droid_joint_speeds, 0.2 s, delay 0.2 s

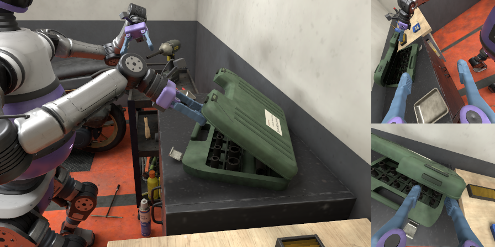R joints 79 62 -67 110 -136 67 55, 620 -346 174, 84 -7 -54, -8 -100 2, 55. L joints 65 38 -33 109 108 -82 139, 444 95 242, 1 -84 -55, -95 16 -26, 100. Torso joints 200. Camera 499 -980 485, 12 88 -47, 99 -12 2

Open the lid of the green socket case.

[0.14, -0.36, 0.03, -0.43, -0.42, 0.23, 0.26, 0.45, 0.00, 0.00, 0.00, 0.01, 0.00, 0.00, 0.01, 0.00, 0.000]
